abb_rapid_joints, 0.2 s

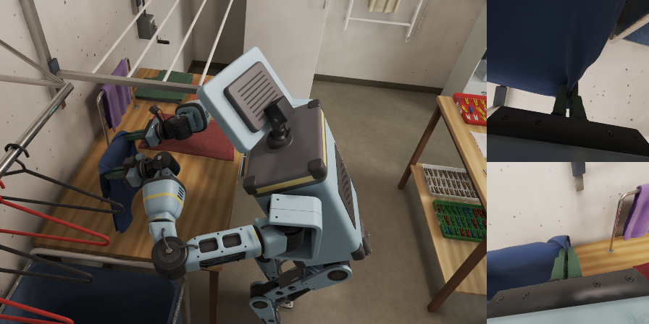R joints 114 29 -76 109 21 -84 76, 659 -101 1070, 94 0 -34, -1 -100 -1, 4. L joints 115 28 -77 108 21 -84 -104, 659 97 1069, 94 1 -34, -1 100 0, 7. Torso joints 371. Base. Camera 167 936 1994, 5 -73 -69, -99 -12 6
T_ROB_R: MoveAbsJ [114.0,29.2,-76.4,108.6,20.7,-83.9,75.8], vmax, fine, tool0;
T_ROB_R: g_MoveTo 3.8;
T_ROB_L: MoveAbsJ [114.6,28.4,-77.3,107.9,20.7,-84.2,-104.4], vmax, fine, tool0;
T_ROB_L: g_MoveTo 6.8;
Set_torso [371.3];
Set_base [0.0,0.0,0.0];

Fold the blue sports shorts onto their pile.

T_ROB_R: MoveAbsJ [114.1,29.3,-76.4,108.8,20.6,-84.2,75.9], vmax, fine, tool0;
T_ROB_R: g_MoveTo 0.0;
T_ROB_L: MoveAbsJ [110.2,27.4,-72.2,108.1,17.9,-85.7,-108.3], vmax, fine, tool0;
T_ROB_L: g_MoveTo 0.0;
Set_base [-0.1,0.0,0.0];
